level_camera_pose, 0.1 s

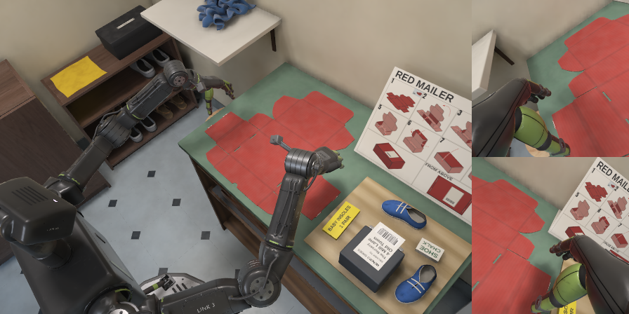R 87 900 595, -9 99 10, 75 0 66, 91, tips 15 -4 125, 21 101 126, 4 104 126, -12 102 122, -28 102 104. L -211 906 928, 7 99 -10, -75 -1 -66, 91, tips 15 4 125, 21 -101 126, 4 -104 125, -12 -102 122, -28 -102 104. Base. Camera 1025, -14 79 60, 99 17 0
R522725399491599510575500566091t500500500i500500500m500500500r500500500l500500500 L447727482507599490425499434091t500500500i500500500m500500500r500500500l500500500 B500500500

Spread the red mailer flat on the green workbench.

R523729402492600505575503566085t500499499i500499499m500497499r500496500l500498501 L451731483502600492425496434083t500501499i500501499m500505500r500504500l500503501
